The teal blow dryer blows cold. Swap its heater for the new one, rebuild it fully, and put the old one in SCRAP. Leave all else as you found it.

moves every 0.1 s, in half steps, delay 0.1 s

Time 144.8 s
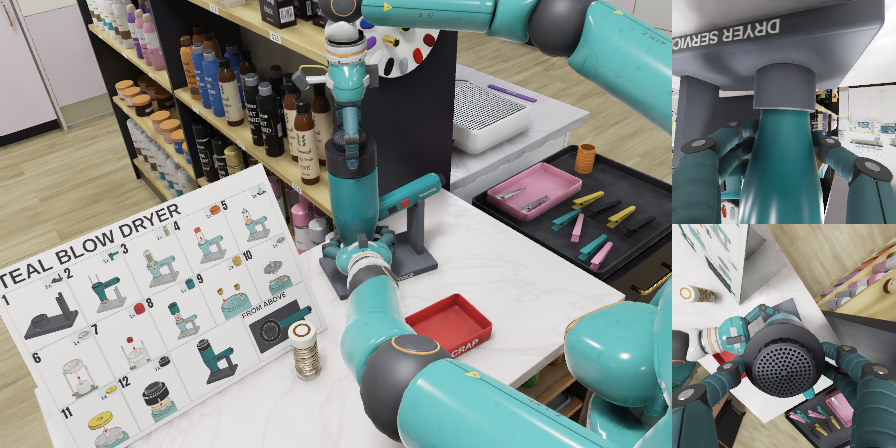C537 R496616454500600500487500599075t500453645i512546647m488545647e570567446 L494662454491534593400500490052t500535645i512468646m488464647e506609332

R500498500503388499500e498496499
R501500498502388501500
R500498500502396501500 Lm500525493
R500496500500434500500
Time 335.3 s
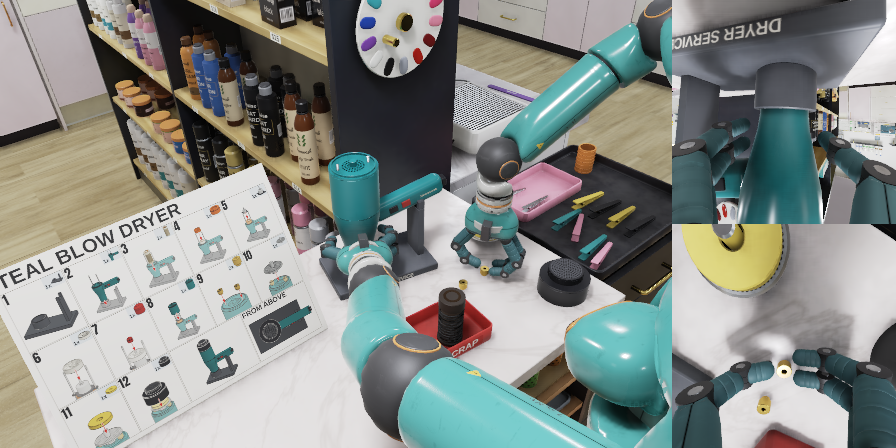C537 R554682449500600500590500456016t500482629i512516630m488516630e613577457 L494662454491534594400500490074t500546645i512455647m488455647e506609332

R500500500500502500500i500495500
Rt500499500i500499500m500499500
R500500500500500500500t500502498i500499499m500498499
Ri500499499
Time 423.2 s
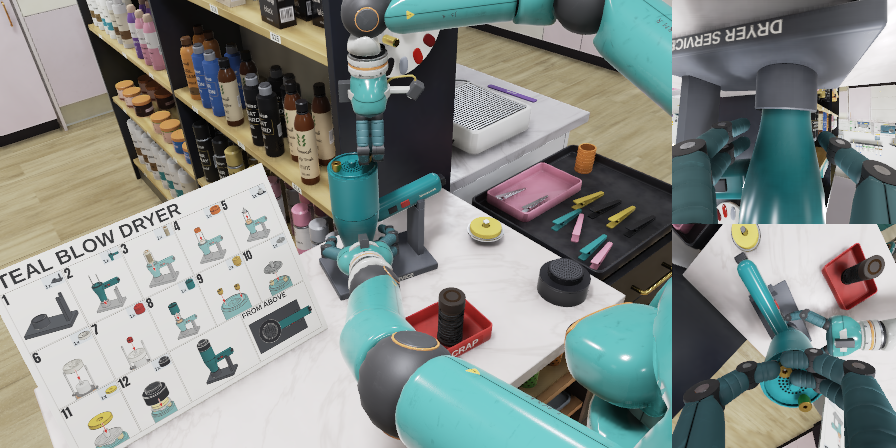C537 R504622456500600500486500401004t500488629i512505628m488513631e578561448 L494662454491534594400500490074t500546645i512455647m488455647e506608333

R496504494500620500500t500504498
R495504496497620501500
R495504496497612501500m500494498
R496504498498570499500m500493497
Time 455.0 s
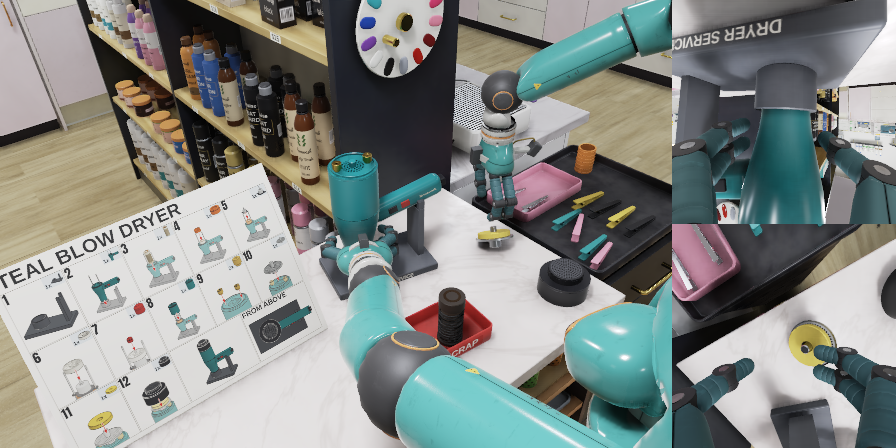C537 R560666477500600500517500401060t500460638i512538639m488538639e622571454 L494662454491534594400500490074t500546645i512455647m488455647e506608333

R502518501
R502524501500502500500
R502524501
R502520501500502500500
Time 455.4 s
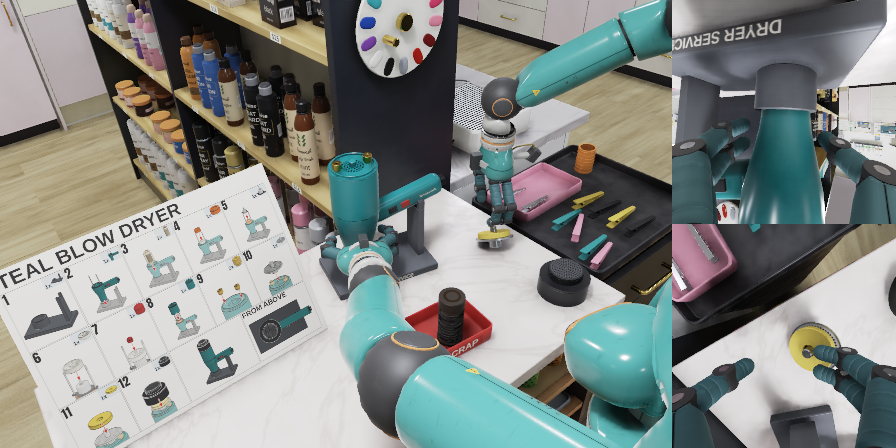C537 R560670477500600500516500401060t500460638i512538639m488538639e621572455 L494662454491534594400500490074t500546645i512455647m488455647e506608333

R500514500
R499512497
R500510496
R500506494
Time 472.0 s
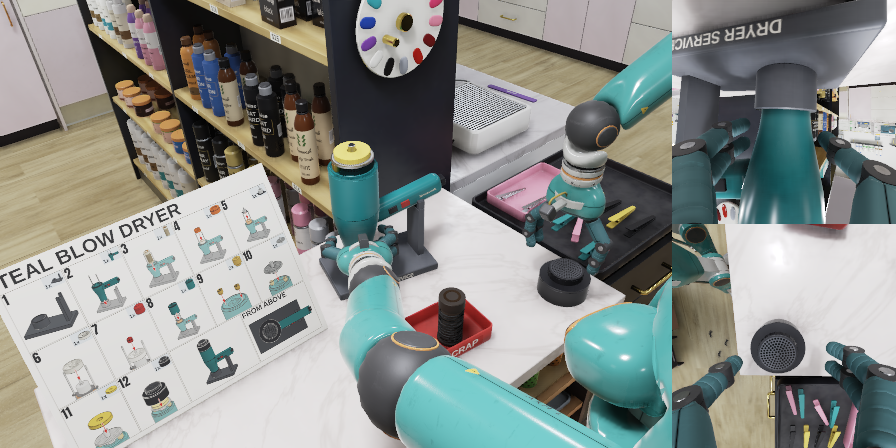C537 R582661435500600500436500577091t500445645i512553646m488554647e643561444 L494662454491534594400500490074t500546645i512455647m488455647e506608333

R509508499500498500500
hold
hold
R500500500
hold
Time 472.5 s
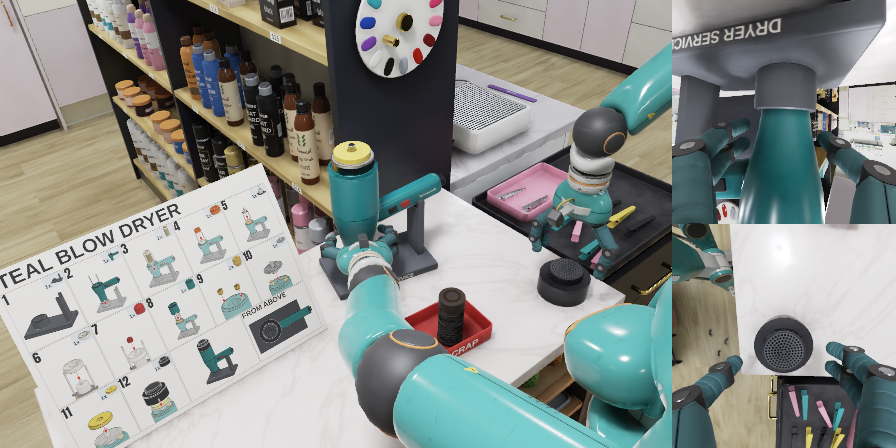C537 R585664434500600500435500576091t500445645i512554646m488554647e645561443 L494662454491534594400500490074t500546645i512455647m488455647e505608333

hold
Rt500499501i500501501m500501500
Rt500494502i500506502m500506501
Rt500487502i500513501m500513501
Rt500484500i500517500m500517500
Rt500486499i500514499m500514499
Ri500507499
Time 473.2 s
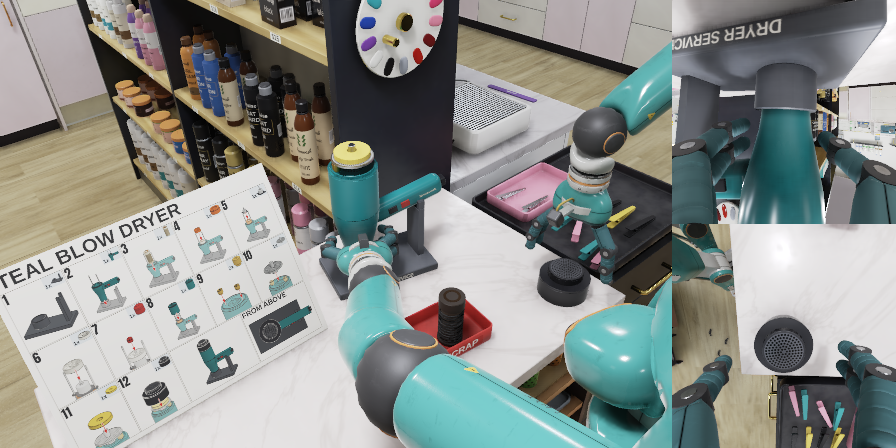C537 R585664434500600500435500576122t500430647i512570648m488569647e645561443 L494662454491534594400500490074t500546645i512455647m488455647e505608333

Rt500497499
hold
hold
R500510500t500508500i500492500m500491500
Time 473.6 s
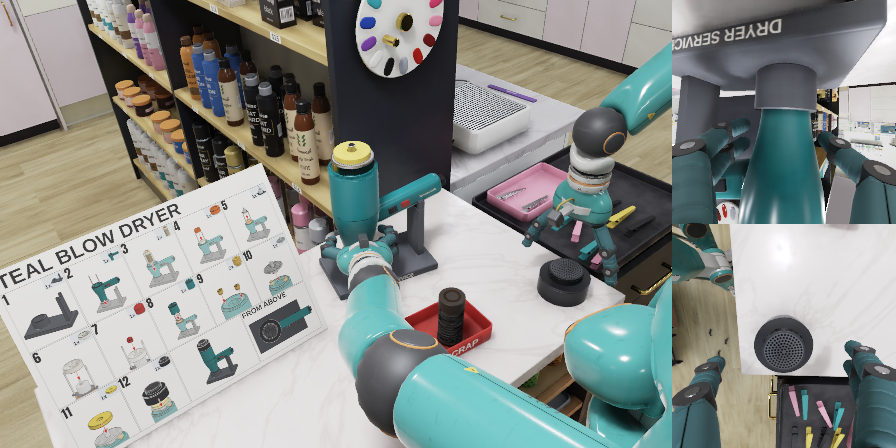C537 R585664434500600500435500576126t500425646i512574647m488574647e645561443 L494662454491534594400500490074t500546645i512455647m488455647e505608333

R500522500t500512500i500488500m500488500
R500536500t500511500i500489500m500489500
R500544500t500508499i500490499m500490499
R500542500t500506499i500491499m500491499
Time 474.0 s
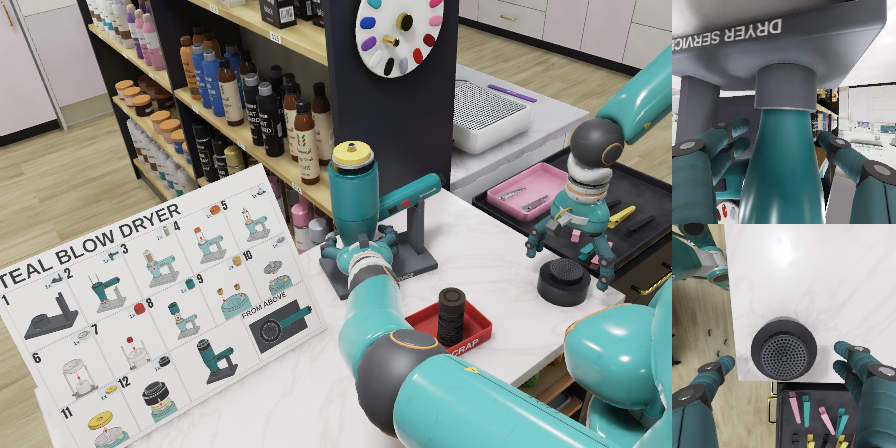C537 R585668434500600500435500576109t500436646i512562647m488563647e642563445 L494662454491534594400500490074t500546645i512455647m488455647e505608333

R498532499t500506500i500496500m500496500
R500518500t500499500m500499500
Rt500501501i500495501m500495501
Rt500502500i500498500m500498500
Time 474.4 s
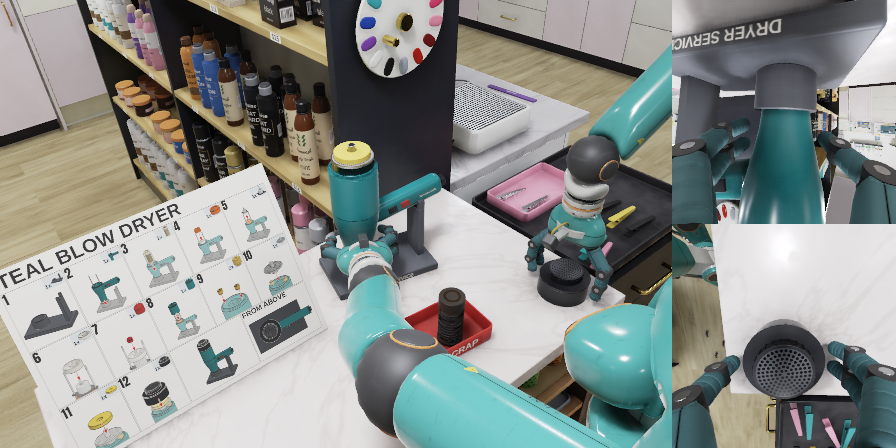C537 R585676434500600500435500576097t500441646i512555647m488556647e638566448 L494662454491534594400500490074t500546645i512455647m488455647e505608333

Rt500502500m500498500
Rt500503500i500499500m500498500 Lt500495501i500504500m500503500
Rt500510500i500490500m500489500 Lt500487501i500512500m500511500
Rt500511500i500489500m500489500 Lt500488500i500512500m500511499
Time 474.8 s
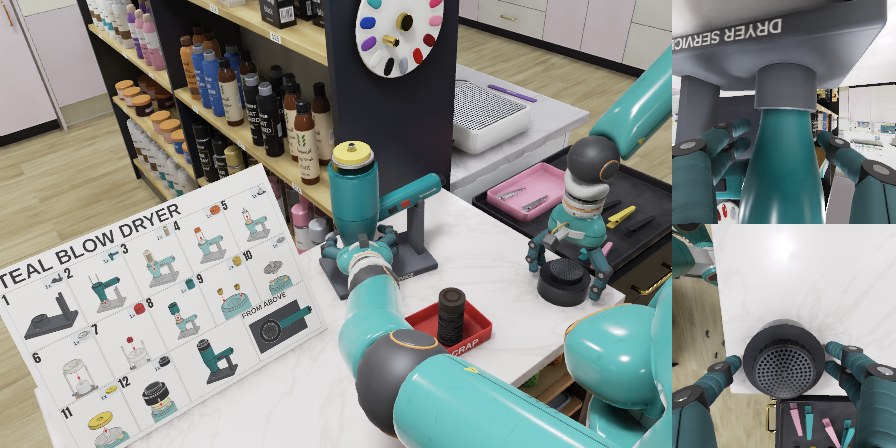C537 R585675434500600500435500576090t500445646i512552647m488552647e638566448 L494662454491534594400500490070t500544646i512457647m488456647e505608333

Rt500510500i500489500m500489500 Lt500488500i500512500m500512500
Rt500498500i500500499m500499500 Lt500499500m500504500
Rt500509500i500493500m500492500 Lt500490498i500505499m500508499
R500500500500502500500t500521498i500485498m500484498 Lt500479494i500512497m500515497
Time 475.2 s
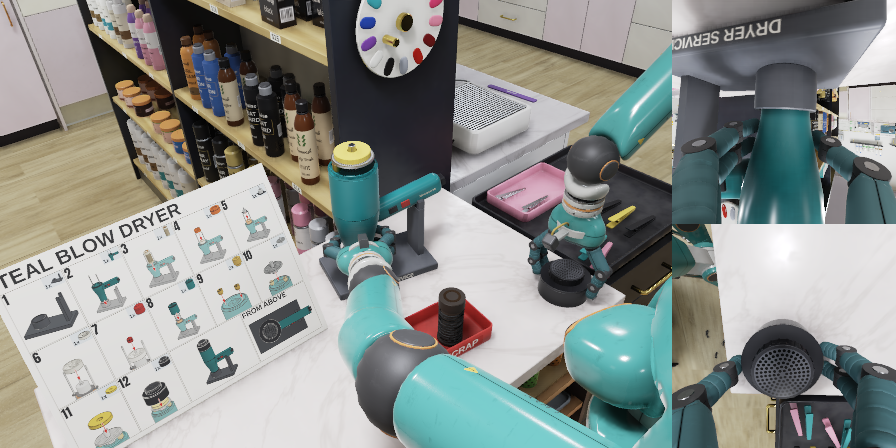C537 R585675434500600500435500576079t500449646i512546647m488545647e638566448 L494662454491534594400500490054t500537646i512468647m488464647e505608333

Rt500529496i500479498m500479497 Lt500470490i500518495m500521495
R500498500500500500500 Lt500472491
R500486500500498500500t500531495i500476497m500475496 Lt500471491i500521495m500524494
R498470499
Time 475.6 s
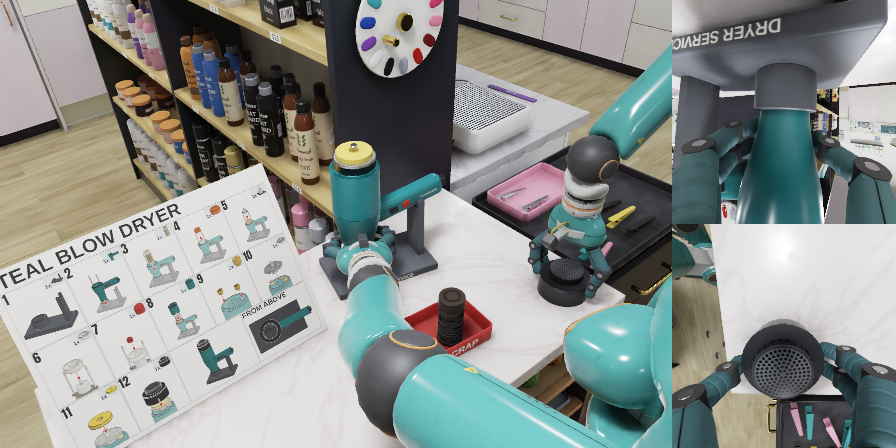C537 R585675434500600500436500576075t500452646i512545647m488544647e638566448 L494662454491534594400500490051t500534645i512468647m488464647e505608333

R488446502500494500500t500530495
R476426505500490500500
R457418510500488500500
R442418515500488500500
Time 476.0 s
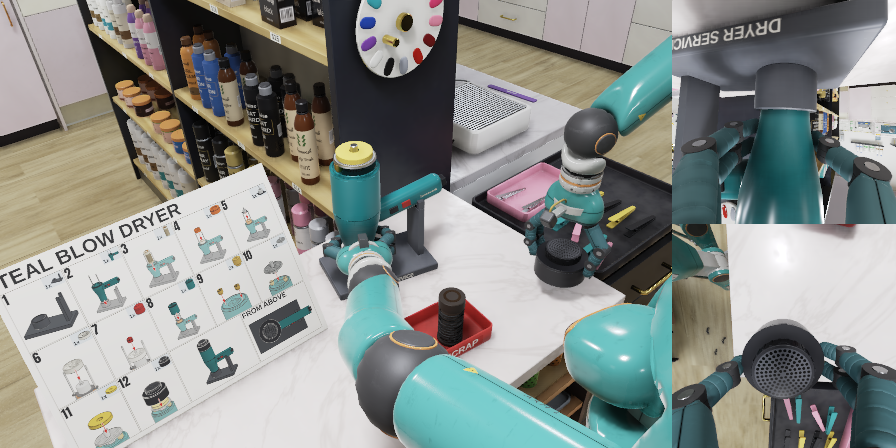C537 R582664435500600500432500574075t500452646i512545647m488544647e642562445 L494662454491534594400500491051t500534645i512468647m488464647e505608333

R432422518500486500500
R428424518500486500500
R428424518501486498500
R428424518500486500500
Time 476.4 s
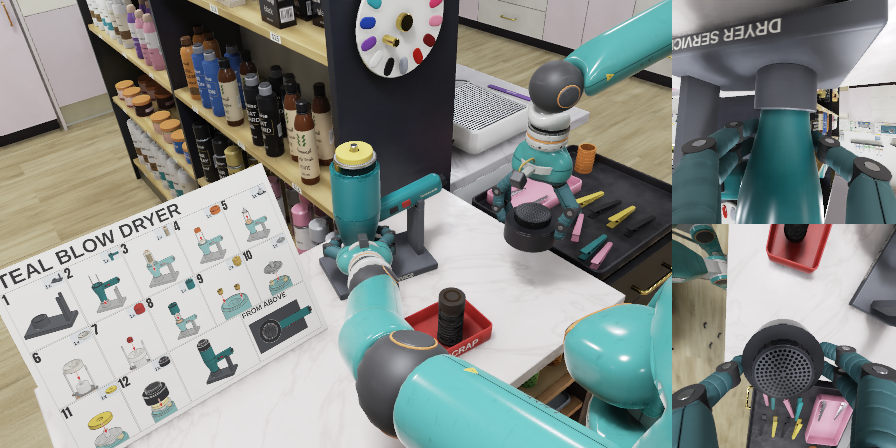C537 R568647439500600500425500566075t500452646i512545647m488544647e638563447 L494662454491534594400500490051t500534645i512468647m488465647e506608333

R428426518500486500500
R428426518500488500500e440502519
R429424516500488500500e436496515
R429424516502486501500e433494511
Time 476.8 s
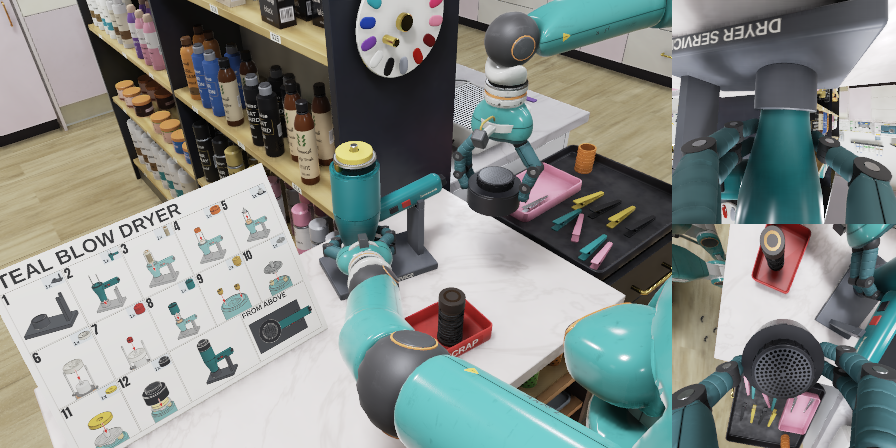C537 R550629443500600500418500557075t500452646i512545647m488544647e626564452 L494662454491534594400500491051t500534645i512468647m488465647e506609333

R430426519502486501500e427494509
R430424519500486500500
R428426518500486500500
R423430518502486501500
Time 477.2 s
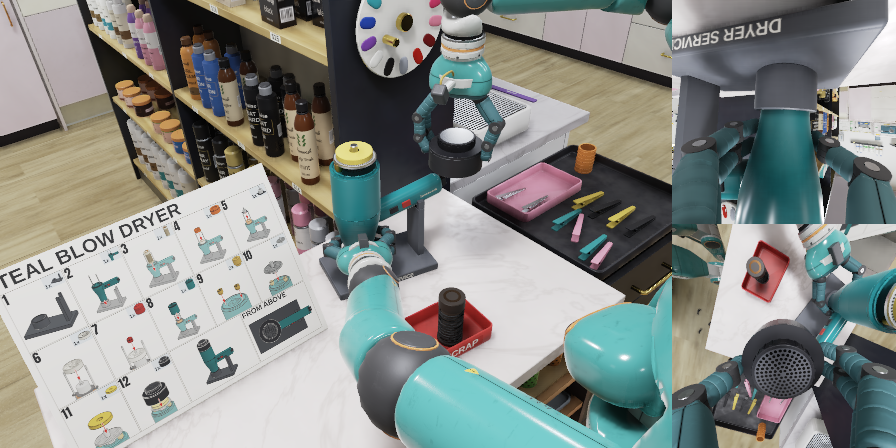C537 R534612447500600500412500548075t500452646i512545647m488544647e611563454 L494662454491534594400500490051t500534645i512468647m488465647e506609333

R418442520502486501500
R411458522500486500500
R406482524500488500500
R406500524502488501500
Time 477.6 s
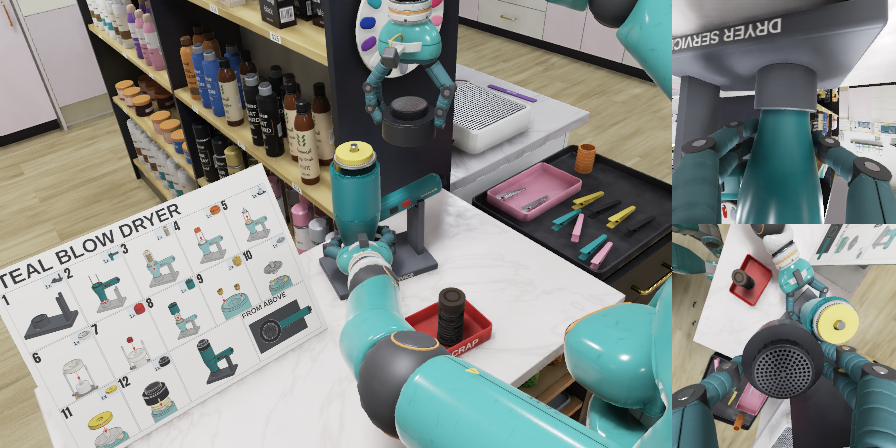C537 R516601451500600499408501539075t500452646i512545647m488544647e591561452 L494662454491534594400500490051t500534645i512468647m488465647e506609333

R417512522502490501500
R434516518502492501500
R455514514502494501500
R473510508502496501500
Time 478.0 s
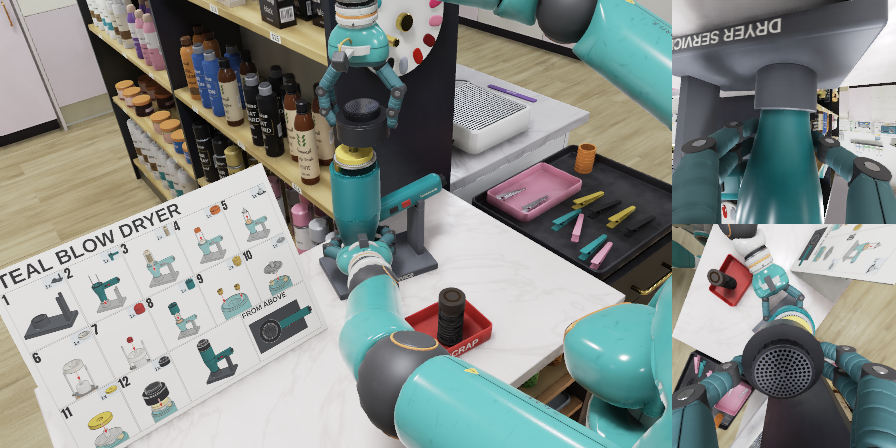C537 R499604456501600499405501532075t500452646i512545647m488544647e573563446 L494662454491534594400500490051t500534645i512468647m488465647e506609333

R487504505
R495502502501500503500
hold
hold
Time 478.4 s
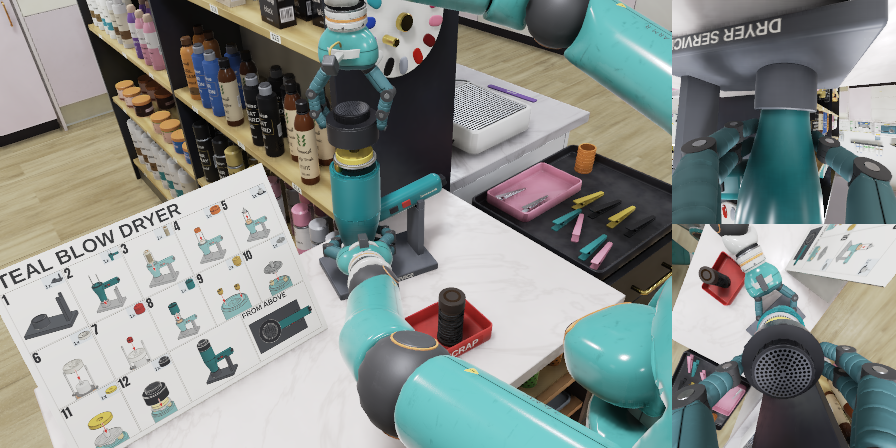C537 R496605457500600500405500531075t500452646i512545647m488544647e569564444 L494662454491534594400500490051t500534645i512468647m488465647e506609333

hold
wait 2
R502500490e503492499
R501502481
R501502483
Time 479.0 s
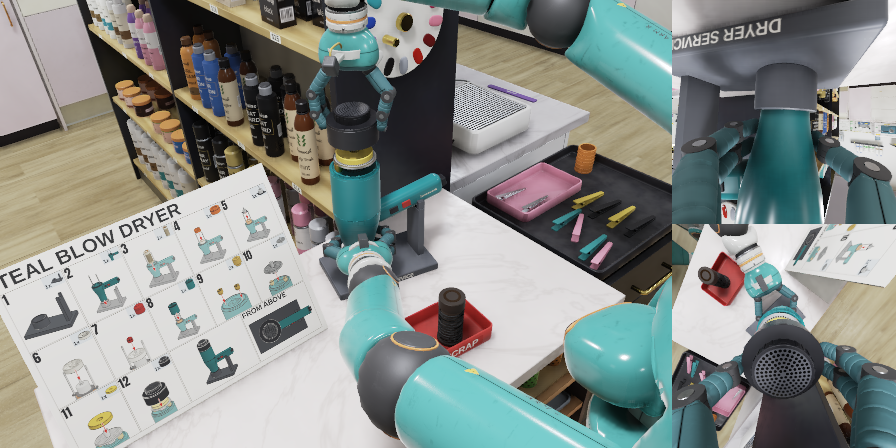C537 R497605456500600500405500531075t500452646i512545647m488544647e569564445 L494662454491534594400500490051t500534645i512468647m488465647e506609333

R500510489
R500516496
R501524498
R500528500
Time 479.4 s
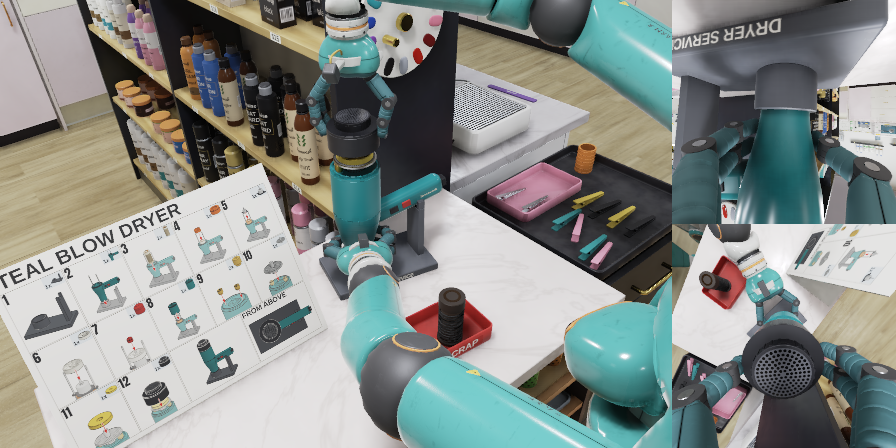C537 R497607453500600500405500531075t500452646i512545647m488544647e570564445 L494662454491534594400500490051t500534645i512468647m488465647e506609332

R500530500
R500528500
R501524498
R501518498
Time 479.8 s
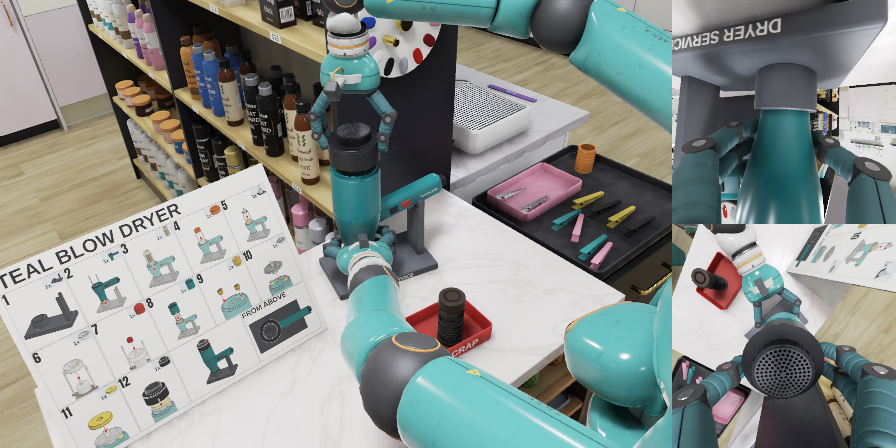C537 R497613453500600500405500531075t500452646i512545647m488544647e571567446 L494662454491534594400500490051t500534645i512468647m488465647e506609332

R500512500
hold
hold
hold
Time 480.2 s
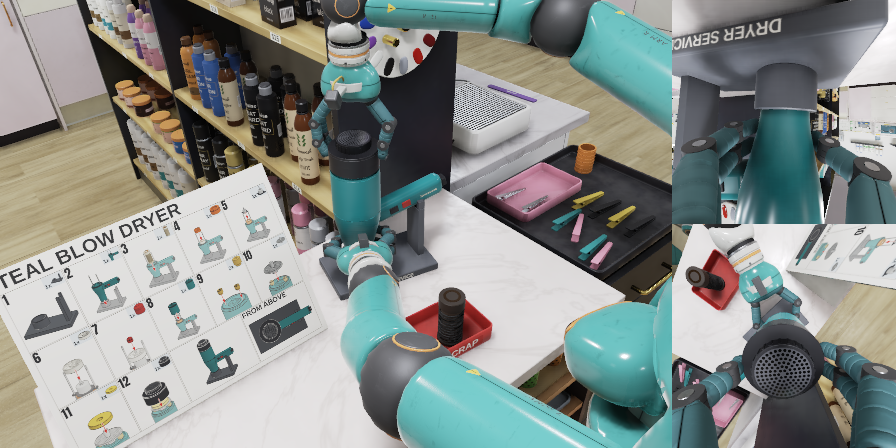C537 R497616453499600500405499531075t500452646i512545647m488544647e571568447 L494662454491534594400500490051t500534645i512468647m488465647e506609332

hold
R503500499499548497500
R503500499498598499500
R501500498498618499500
R501500498498618499500
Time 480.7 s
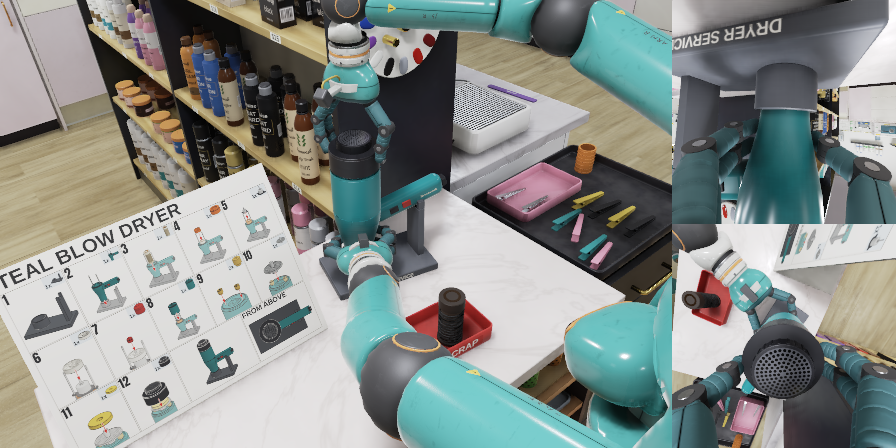C537 R497616453499600500421499562075t500452646i512545647m488544647e571568447 L494662454491534594400500490051t500534645i512468647m488464647e506609332

R501500498496618498500
R501500498496620500500e501490498
R501500498497620501500
R501500498497620501500
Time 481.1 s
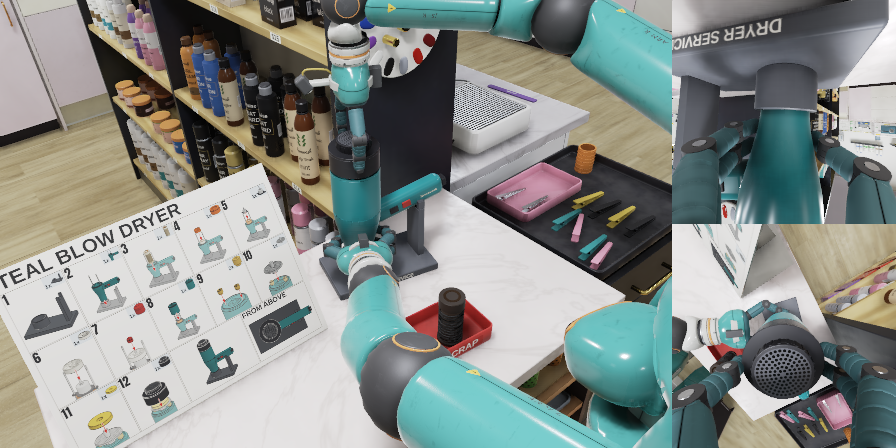C537 R497616454500600501498499600075t500452646i512545647m488544647e571566446 L494662454491534594400500490051t500534645i512468647m488465647e506609332

R501500498496618500500
R501500498496618500500
R501500498497620501500
R501500498497620501500e503490499
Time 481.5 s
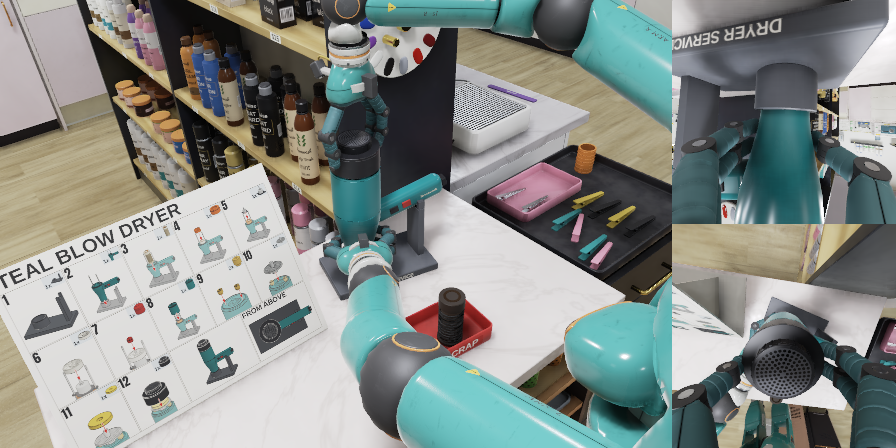C537 R497616453500600501568499573075t500452646i512545647m488544647e571565446 L494662454491534594400500490051t500534645i512468647m488464647e506609333

R500500500497620501500
R500500500497620501500
R501500498497618501500
R500500500499618502500
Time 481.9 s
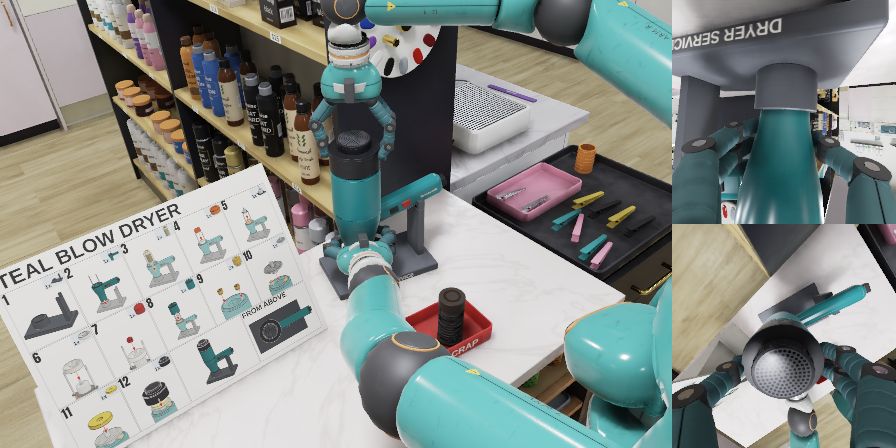C537 R497616453500600500598500481075t500452646i512545647m488544647e572564446 L494662454491534594400500490051t500534645i512468647m488464647e506609333

R500500500500618500500
R500500500498620499500e500488496
R500500500497620501500
R500500500497620501500
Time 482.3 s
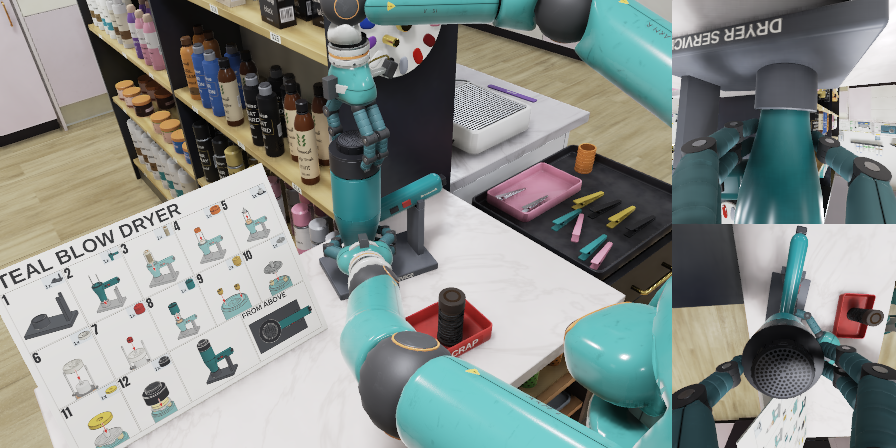C537 R497616453500600500548500412075t500452646i512545647m488544647e572562445 L494662454491534594400500490051t500534645i512468647m488464647e506609333

R500500500498618499500
R500500500498618499500
R500500500497620501500
R500500500497620501500
